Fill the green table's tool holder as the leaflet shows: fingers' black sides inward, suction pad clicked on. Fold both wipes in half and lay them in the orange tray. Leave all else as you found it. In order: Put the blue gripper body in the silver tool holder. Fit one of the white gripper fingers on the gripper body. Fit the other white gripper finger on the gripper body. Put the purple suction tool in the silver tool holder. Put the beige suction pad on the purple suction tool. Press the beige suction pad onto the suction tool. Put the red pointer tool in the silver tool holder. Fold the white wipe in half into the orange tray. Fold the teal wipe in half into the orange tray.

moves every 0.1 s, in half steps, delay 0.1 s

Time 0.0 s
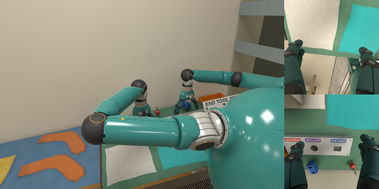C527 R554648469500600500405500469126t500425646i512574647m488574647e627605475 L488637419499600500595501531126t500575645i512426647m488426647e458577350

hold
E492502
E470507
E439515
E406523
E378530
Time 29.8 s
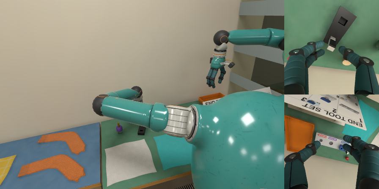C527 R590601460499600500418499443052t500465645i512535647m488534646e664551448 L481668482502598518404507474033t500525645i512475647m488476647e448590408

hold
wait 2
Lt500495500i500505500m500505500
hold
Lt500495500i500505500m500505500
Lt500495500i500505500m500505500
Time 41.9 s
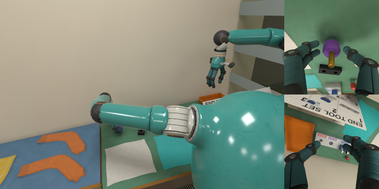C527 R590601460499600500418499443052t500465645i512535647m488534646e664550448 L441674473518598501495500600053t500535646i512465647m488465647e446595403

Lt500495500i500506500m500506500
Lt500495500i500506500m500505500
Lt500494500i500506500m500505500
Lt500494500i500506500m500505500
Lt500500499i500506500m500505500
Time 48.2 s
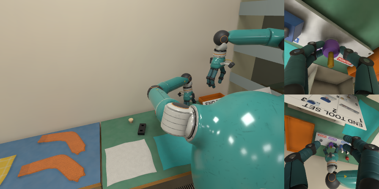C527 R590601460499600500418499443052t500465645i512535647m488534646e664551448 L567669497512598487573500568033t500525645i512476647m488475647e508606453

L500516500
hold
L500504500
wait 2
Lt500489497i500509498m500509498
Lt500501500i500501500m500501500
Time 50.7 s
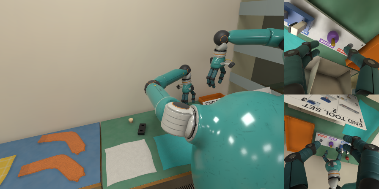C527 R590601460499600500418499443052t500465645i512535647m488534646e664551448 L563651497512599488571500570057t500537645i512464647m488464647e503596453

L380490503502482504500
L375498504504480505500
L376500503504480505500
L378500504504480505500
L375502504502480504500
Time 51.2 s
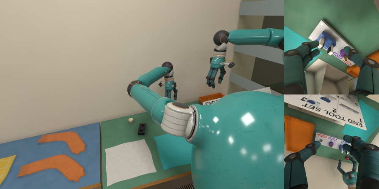C527 R590601460499600500418499443052t500465645i512535647m488534646e664551448 L533646498510599493558499581057t500537645i512464647m488464647e481593444

L375502504501480506500
L376500503502480507500
L376500503502480507500
L378500504502480507500
L376502506502480507500
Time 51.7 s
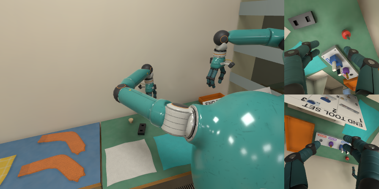C527 R590601460499600500418499443052t500465645i512535647m488534646e664551448 L499646499506600497542500591057t500537645i512464647m488464647e466591432

L376506506502480507500
L379514505504480505500
L396536503502482504500
L422562502501486506500
L452576501499492504500
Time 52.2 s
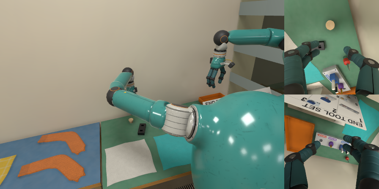C527 R590601460499600500418499443052t500465645i512535647m488534646e664551448 L467649500502600500525500597057t500537645i512464647m488464647e460591426

L479568502500496503500
L493552502502498501500
L499542502
L500528500
hold
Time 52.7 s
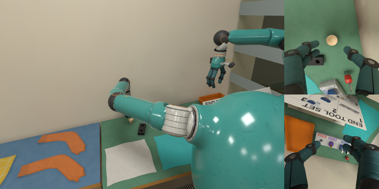C527 R590601460499600500418499443052t500465645i512535647m488534646e664551448 L460665500500600500521500598057t500537645i512464647m488464647e461598426

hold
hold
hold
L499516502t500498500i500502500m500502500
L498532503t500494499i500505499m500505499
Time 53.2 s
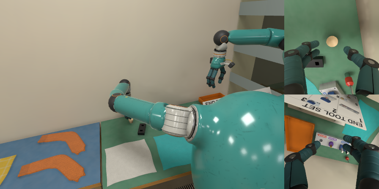C527 R590601460499600500418499443052t500465645i512535647m488534646e664551448 L460667500500600500521500598057t500537645i512464647m488464647e460599426

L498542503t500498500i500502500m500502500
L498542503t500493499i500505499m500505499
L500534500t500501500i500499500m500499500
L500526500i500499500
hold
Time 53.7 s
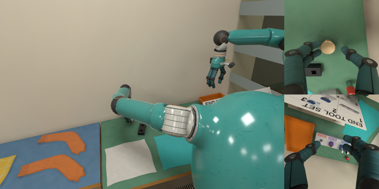C527 R590601460499600500418499443052t500465645i512535647m488534646e664551448 L459677501500600500521500598048t500532645i512467646m488467646e462604428

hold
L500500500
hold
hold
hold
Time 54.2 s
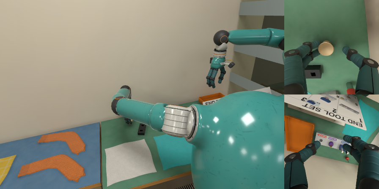C527 R590601460499600500418499443052t500465645i512535647m488534646e664551448 L459678501500600500521500598051t500534645i512466646m488466646e463604428

hold
L497500488
L495500476
L496498482
hold
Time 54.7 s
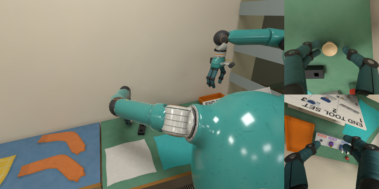C527 R590601460499600500418499443052t500465645i512535647m488534646e664551448 L459678497500600500521500598051t500534645i512466646m488466646e460604425

L500500500
hold
Lt500496500i500504500m500504500
Li500505500
Lt500496500m500504500
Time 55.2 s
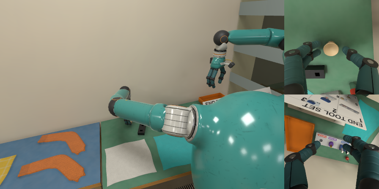C527 R590601460499600500418499443052t500465645i512535647m488534646e664551448 L459678497500600500521500598050t500534645i512467646m488467646e460604425

Lt500496500i500505500m500505500
Lt500496500i500505500
Lt500496500i500505500m500504500
Lt500496500i500505500m500504500
Lt500496500i500505500m500504500
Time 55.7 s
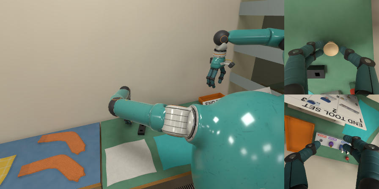C527 R590601460499600500418499443052t500465645i512535647m488534646e664551448 L459678497500600500521500598035t500527645i512475646m488473646e460604425

Lt500496500i500505500m500504500
Lt500496500i500505500m500504500
Lt500496500i500505500m500504500
Lt500501500i500499500m500504500
Lm500501500
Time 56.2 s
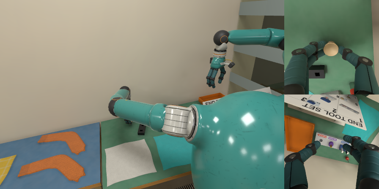C527 R590601460499600500418499443052t500465645i512535647m488534646e664551448 L459678497500600500521500598026t500523645i512480647m488479646e460604425

Lt500496499i500504499m500502500
Lt500490498i500508498m500504499
Lt500493498i500506498m500503499
L500498500t500494498i500506498m500504498
L500484500t500494498m500505498
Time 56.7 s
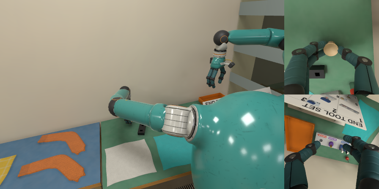C527 R590601460499600500418499443052t500465645i512535647m488534646e664551448 L459678497500600500521500598024t500521645i512480647m488479647e460604425

L502464501t500493498i500507498
L508444499500504500500
L523432499500510500500
L557434500500526500500
L593446499500540500500t500493498m500505499e504470508
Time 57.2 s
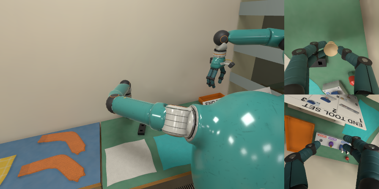C527 R590601460499600500418499443052t500465645i512535647m488534646e664551448 L462666497500600500526500596023t500521645i512481646m488480646e458598424

L614462497500550500500
L621472498500554500500i500507498
L624476497500554500500t500492498i500508498m500506499
L623476499500554500500
L623476499498554499500t500491497m500506498
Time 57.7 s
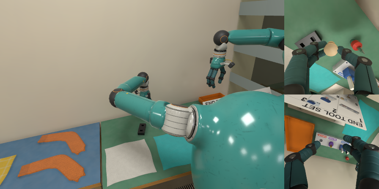C527 R590601460499600500418499443052t500465645i512535647m488534646e664551448 L494656497500600501567500574022t500521645i512481646m488481646e462594428

L623476499498554499500i500509498m500507498
L623476499500554500500t500490497
L624476497500554500500
L624476497500554500500
L624476497500554500500i500509497
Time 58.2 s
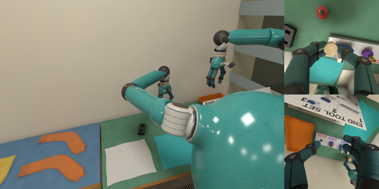C527 R590601460499600500418499443052t500465645i512535647m488534646e664551448 L527650497500600500595500531022t500520645i512482647m488481646e476593441

L623476499500554497500
L620476499500554497500
L613478499501550498500
L598484498500542500500
L571498498500530500500
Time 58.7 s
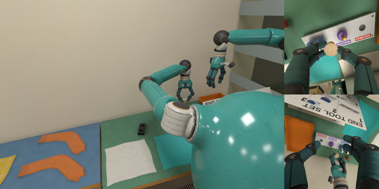C527 R590601460499600500418499443052t500465645i512535647m488534646e664551448 L559644497500600500599500483021t500520645i512482647m488481646e498591451

L543516499501518498500
L517526500501508498500
L506526499
L500514500
L500504500
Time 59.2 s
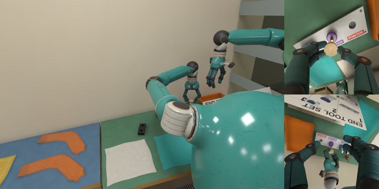C527 R590601460499600500418499443052t500465645i512535647m488534646e664551448 L567648497500600500596500471021t500520645i512482647m488481646e507593454

hold
hold
L503514500499500502500
L506526499
L506530499500500503500
L502526501
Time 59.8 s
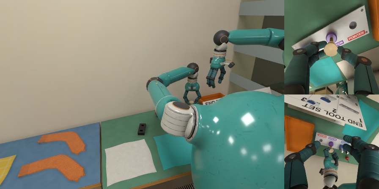C527 R590601460499600500418499443052t500465645i512535647m488534646e664551448 L568651497500600499596500471021t500520645i512482647m488481646e508595454

L500520500
L500514500
L500514500
L500516500
L500512500
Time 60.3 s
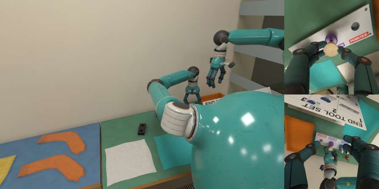C527 R590601460499600500418499443052t500465645i512535647m488534646e664551448 L568656497499600500596501471022t500520645i512482647m488481646e508597454

hold
hold
Lt500492498i500507498m500506499
Lt500497499i500502499m500502499
Lt500501500i500499500m500499500
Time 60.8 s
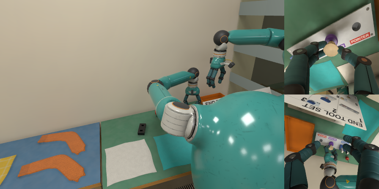C527 R590601460499600500418499443052t500465645i512535647m488534646e664551448 L568658497499600500596501471023t500521645i512482647m488480647e508598454

Lt500502500i500498500m500498500
Lt500503500i500497500m500497500
Lt500504500i500496500m500496500
Lt500507500i500491500m500492500
Li500493500m500494500
